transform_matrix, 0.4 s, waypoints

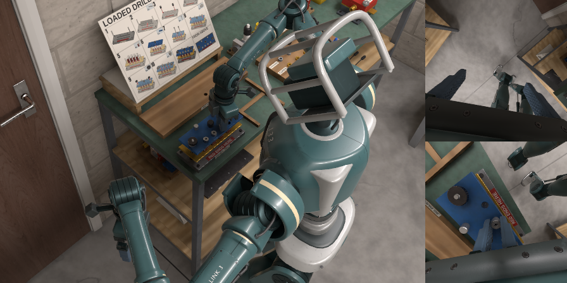R 353 -106 110, 0 2 -100, -87 49 1, 17. L 302 382 186, 0 0 -100, 39 -92 0, 110. Base. Camera -129 747 1286, 31 -52 -79, -83 -56 4
right matrix: -0.492 -0.870 -0.005 0.353 -0.870 0.492 0.019 -0.106 -0.014 0.013 -1.000 0.110; gripper: 0.017
left matrix: 0.920 0.392 0.002 0.302 0.392 -0.920 0.002 0.382 0.003 -0.001 -1.000 0.186; gripper: 0.110
base: 0.000 0.000 0.000

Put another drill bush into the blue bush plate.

right matrix: -0.493 -0.870 -0.004 0.353 -0.870 0.492 0.018 -0.105 -0.014 0.012 -1.000 0.105; gripper: 0.009
left matrix: 0.920 0.392 0.002 0.303 0.392 -0.920 0.002 0.383 0.002 -0.001 -1.000 0.186
